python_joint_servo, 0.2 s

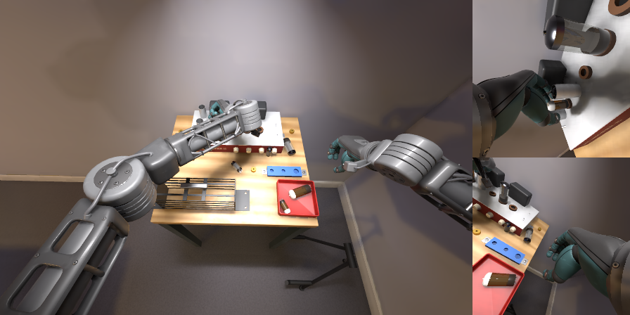R joints 55 72 -55 125 53 -73 53, 509 -291 158, 0 1 -100, 100 -2 0, 29, tips 15 25 124, 24 69 125, 6 69 125, -10 40 66. L joints 79 0 -92 49 27 -87 40, 712 101 101, 1 71 -71, -100 1 0, 32, tips 15 -23 124, 24 -70 125, 6 -70 125, -10 -40 66. Torso joints 401. Head 1 59. Camera 228 1 650, 51 1 -86, 2 -100 0
right.servo_j([0.953, 1.251, -0.957, 2.173, 0.932, -1.279, 0.924])
right.gripper.move(0.029)
right.move_thumb(0.015, 0.025, 0.124)
right.move_index(0.024, 0.069, 0.125)
right.move_middle(0.006, 0.069, 0.125)
right.move_ring(-0.010, 0.040, 0.066)
left.servo_j([1.371, 0.001, -1.605, 0.849, 0.468, -1.515, 0.695])
left.gripper.move(0.032)
left.move_thumb(0.015, -0.023, 0.124)
left.move_index(0.024, -0.070, 0.125)
left.move_middle(0.006, -0.070, 0.125)
left.move_ring(-0.010, -0.040, 0.066)
torso.move(0.401)
head.move(0.016, 1.031)

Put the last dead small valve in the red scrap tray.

right.servo_j([0.950, 1.252, -0.957, 2.175, 0.929, -1.277, 0.926])
right.move_index(0.023, 0.069, 0.125)
left.servo_j([1.371, 0.000, -1.605, 0.848, 0.468, -1.514, 0.694])
head.move(0.014, 1.029)
